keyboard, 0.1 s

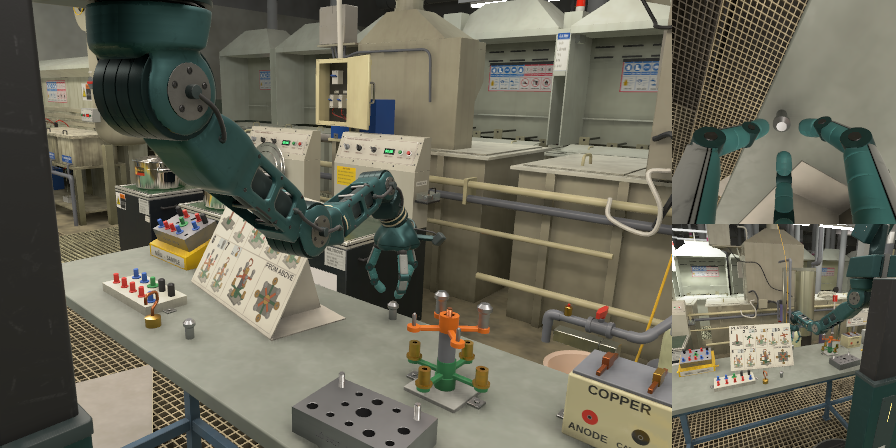R 134 415 1118, -1 100 -1, -74 -1 -67, 38, tips 0 -27 152, 24 14 152, -24 14 152. Base. Camera 491, 0 24 97, 100 -1 0

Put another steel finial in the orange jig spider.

> w1
